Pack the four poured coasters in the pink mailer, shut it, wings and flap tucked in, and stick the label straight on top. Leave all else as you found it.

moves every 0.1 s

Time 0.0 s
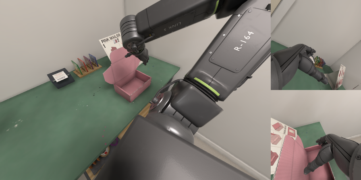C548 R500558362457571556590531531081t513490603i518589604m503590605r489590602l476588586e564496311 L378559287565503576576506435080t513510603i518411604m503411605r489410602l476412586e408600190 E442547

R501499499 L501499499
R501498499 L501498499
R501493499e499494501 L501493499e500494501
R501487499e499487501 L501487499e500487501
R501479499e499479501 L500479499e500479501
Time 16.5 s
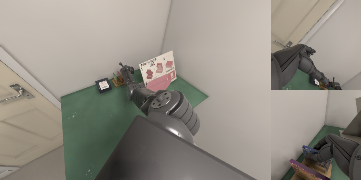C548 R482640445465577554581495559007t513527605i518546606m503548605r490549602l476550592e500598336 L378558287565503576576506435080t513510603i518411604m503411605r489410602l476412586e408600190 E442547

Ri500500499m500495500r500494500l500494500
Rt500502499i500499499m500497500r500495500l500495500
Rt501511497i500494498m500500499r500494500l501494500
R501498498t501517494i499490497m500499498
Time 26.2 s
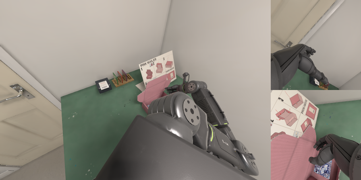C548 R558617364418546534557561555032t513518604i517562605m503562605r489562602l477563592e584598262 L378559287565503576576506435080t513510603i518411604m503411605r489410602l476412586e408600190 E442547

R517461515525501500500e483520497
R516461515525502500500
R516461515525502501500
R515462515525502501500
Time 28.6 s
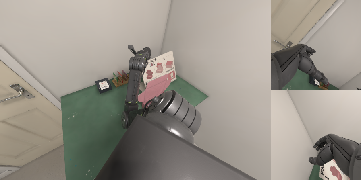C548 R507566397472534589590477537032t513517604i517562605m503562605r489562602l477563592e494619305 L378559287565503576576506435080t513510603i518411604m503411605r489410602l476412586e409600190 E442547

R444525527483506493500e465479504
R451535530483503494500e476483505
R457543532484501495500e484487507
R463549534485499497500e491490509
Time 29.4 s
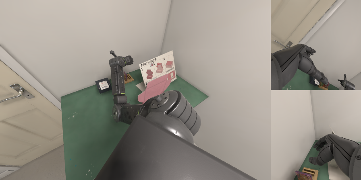C548 R480597419476565572588483545032t513517604i517562605m503562605r489562602l477563592e483610310 L378559287565503576576506435080t513510603i518411604m503411605r489410602l476412586e409600190 E442547

R484560534488493501500e521497526
R487561534489492501500e529497531
R490562534489492502500e526493532
R492563534489492503500
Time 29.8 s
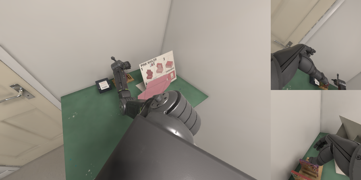C548 R474618430470573561583489554032t513517604i517562605m503562605r489562602l477563592e491609319 L378559287565503576576506435080t513510603i518411604m503411605r489410602l476412586e409600190 E442547

R495552527491493503500
R498532516
hold
hold
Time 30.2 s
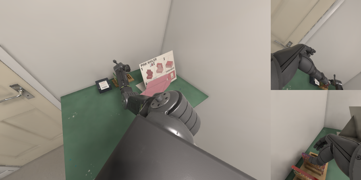C548 R473628436466576555581494559032t513517604i517562605m503562605r489562602l477563592e493605326 L379559287565503576576506435080t513510603i518411604m503411605r489410602l476412586e409600189 E442547

R502500498
hold
hold
hold
R499509501t500505500i500496500m500495500r500494500l500496500
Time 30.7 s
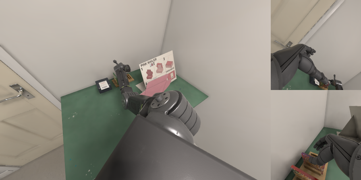C548 R473629436465576554581495559032t513517604i517562605m503562605r489562602l477563592e494605326 L378559287565503576576506435080t513510603i518411604m503411605r489410602l476412586e409600190 E442547

R497519503
R496527505t500505500i500496500m500495500r500494500l500496500
R496528505t500504500i500496500m500495500r500494500l500495500
R498520503t500504500i500496500m500495500r500494500l500495500
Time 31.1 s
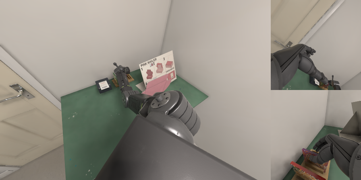C548 R471636438466576554581495559021t513523604i517557605m503556605r489555602l477558592e494603328 L378559287565503576576506435080t513510603i518411604m503411605r489410602l476412586e409600190 E442547

R499510501t500504500i500496500m500495500r500494500l500495500
Rt500504500i500495500m500495500r500494500l500495500
Rt500504500i500496500m500495500r500494500l500495500
Rt500504500i500495500m500495500r500494500l500495500
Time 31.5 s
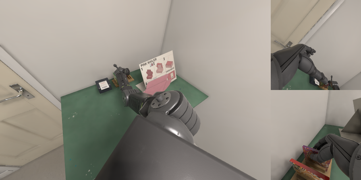C548 R471639438465576554581495559010t513528604i517551605m503549605r489547603l477552592e494602329 L379559287565503576576506435080t513510603i518411604m503411605r489410602l476412586e409600190 E442547

Rt500504500i501495500m500495500r500495500l500495500
Rt500501500i501495500m500495500r500499499l500495500
Rt499500500i500495500m500499500l500495500
Rt500505498i500499499m500499499r500498499l500495500
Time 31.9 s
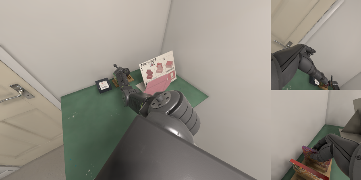C548 R471639438465576554581495559006t513528605i518546606m503545606r489545602l477546592e494602329 L378559287565503576576506435080t513510603i518411604m503411605r489410602l476412586e408600190 E442547

Rt501513496i499496498m500497498r500499499
Rt502519494i499493497m501495498r501498499
R501498498t502520493i499491497m501494498r501497499
R501493498i500491496m501494497r501497499l501498499
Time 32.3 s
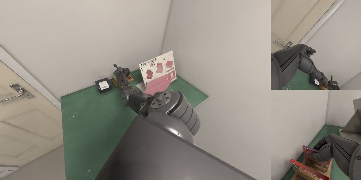C548 R471639438465576554581495559003t513531605i517547606m504546606r490545602l477543592e494602329 L378559287565503576576506435080t513510603i518411604m503411605r489410602l476412586e409600190 E442547

R500487498t501518493i500490496
R500472499500500500500
R500462499
R501466498
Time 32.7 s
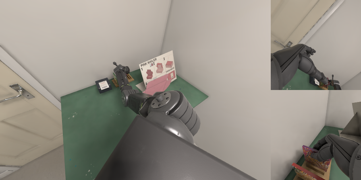C548 R471633438465577554581495559003t513531605i518547605m504545605r490544602l477542592e494602328 L379559287565503576576506435080t513510603i518411604m503411605r489410602l476412586e409600189 E442547

hold
hold
R500497499500500500500
hold
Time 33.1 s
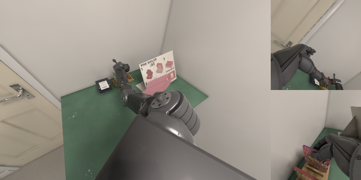C548 R471628438465577554581495559003t514531605i518547605m504545605r490544602l477541591e493602328 L378559287565503576576506435080t513510603i518411604m503411605r489410602l476412586e409600189 E442547

hold
R501481484506503504500
R502463469511507508500e499526470
R503449455515509512500e508535464
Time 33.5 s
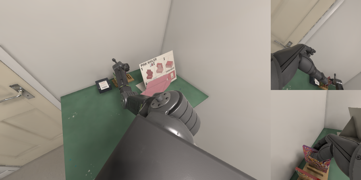C548 R471623434464573559582495556003t514531605i518547605m504545605r490544602l477541591e492606324 L379559287565503576576505435080t513510603i518411604m503411605r489410602l476412586e409600189 E442547

R504445451517510513500e513532466
R505446451517509514500e510527467
R507447452517508514500
R511448453517506515500
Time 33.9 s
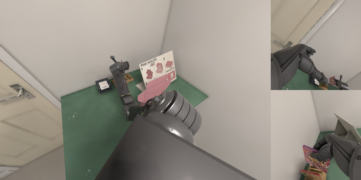C548 R472605420461554575588498547003t514531605i518547605m504545605r490543602l478541591e495615313 L378558287565503576576506435080t513510603i518411604m503411605r489410602l476412586e408600190 E442547

R516448453518505515500
R521449454518504515500
R527451456518502514500e509514473
R534454458517499514500e520515478
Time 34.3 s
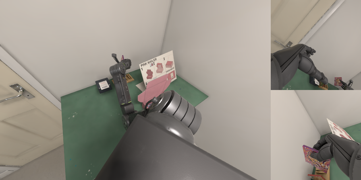C548 R478587405458531585590505543003t514531605i518547605m504545605r490543602l478541591e496621302 L378558287565503576576506435080t513510603i518411604m503411605r489410602l476412586e409600190 E442547

R541457461517496513500e534516484
R550463465516493513500e545516487
R556468470515489511500e556515489
R564476476514486509500e570513489
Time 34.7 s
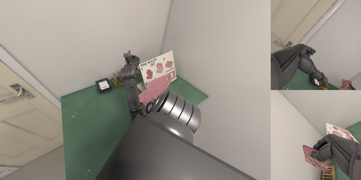C548 R493574393449509585586510550003t514531605i518547605m504545605r490543602l478541591e509626297 L378559287565503576576506435080t513510603i518411604m503411605r489410602l476412586e409600190 E442547

R568482481513483507500e585508486
R571489487511481505500e600499480
R572494491509479504500
R573498493507477503500
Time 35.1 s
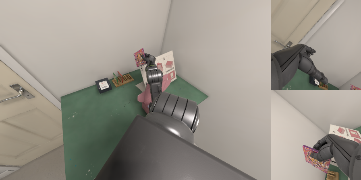C548 R515570388432495573572507568003t514531605i518547605m504545605r490543602l478541591e541627292 L378559287565503576576506435080t513510603i518411604m503411605r489410602l476412586e408600190 E442547

R572500492505477504500
R567496483499480505500e605438453
R559492471492484506500e588430449
R551486458486488506500e558441448
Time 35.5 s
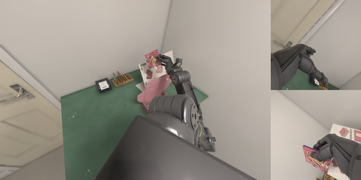C548 R536569383416491554553510584003t514531605i518547605m504545605r490543602l478541591e576609277 L378559287565503576576506435080t513510603i518411604m503411605r489410602l476412586e408600190 E442547

R544484450482491505500e527464453
R538489447480491503500e504488463
R534498449479491502500e492503475
R527512456478491501500e488510484
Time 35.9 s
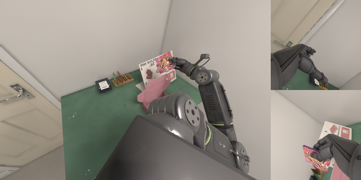C548 R551565368412499547545531584003t514531605i518547605m504545605r490543602l478541591e582600264 L378559287565503576576506435080t513510603i518411604m503411605r489410602l476412586e408600191 E442547

R520524463477492500500e491506486
R511536471476493498500e496498485
R504543477476494497500
R498549482476496496500
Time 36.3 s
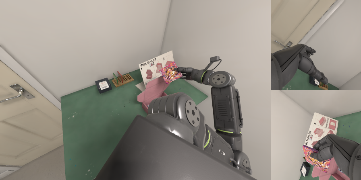C548 R556575357409511539539551577003t514531605i518547605m504545605r490543602l478541591e580600258 L378559287565503576576506435080t513510603i518411604m503411605r489410602l476412586e408600190 E442547

R493553486476497495500
R489556490476497494500
R486558492476498494500
R483560495476498494500
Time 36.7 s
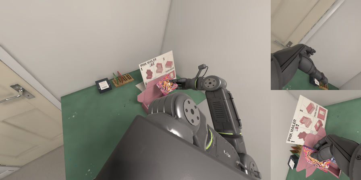C548 R553594353409526531540568562003t514531605i518547605m504545605r490543602l478541591e581598255 L378559287565503576576506435080t513510603i518411604m503411605r489410602l476412586e408600190 E442547

R481561496476499493500e514485508
R479562498476499493500e516485515
R478563499477500493500
R480563501480500494500
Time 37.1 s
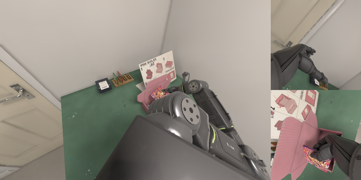C548 R546616352411539521545579542003t514531605i518547605m504545605r490543602l478541591e585594259 L378559287565503576576506435080t513510603i518411604m503411605r489410602l476412586e408600190 E442547

R483562503484500495500e503505524
R488560504490500496500e499508518
R492556504t499518493m500495498
R496546503
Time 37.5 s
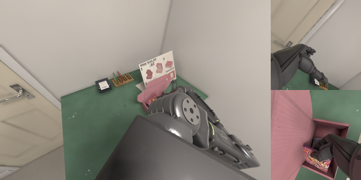C548 R541637353412546515548582530003t514531605i518547605m504545605r490543602l478541591e585597265 L378559287565503576576506435080t513510603i518411604m503411605r489410602l476412586e408600190 E442547

R499534501
R500519499
hold
R501502499500500500500
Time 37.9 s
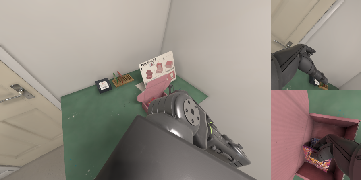C548 R540646354413546515549582530003t513531605i518547605m504545606r490544602l478541591e582600265 L378559287565503576576506435080t513510603i518411604m503411605r489410602l476412586e408600190 E442547

hold
hold
hold
R503502501501500498500t500509497i499495498m500497499r500499500
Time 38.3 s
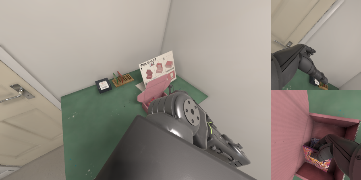C548 R540646354413546515549582530003t513531605i518547605m504545606r490544602l478541591e582600266 L378559287565503576576506435080t513510603i518411604m503411605r489410602l476412586e408600190 E442547

R506505503502500496500t500501500i500499500m500499500r500499500
R509507504503500495500t500499500i500501500m500501500r500501500l500501500
R510508504504500494500t500499500i500502500m500502500r500502500l499502500
R510508504505500493500t500499500i500502500m500503500r500503500l500502500
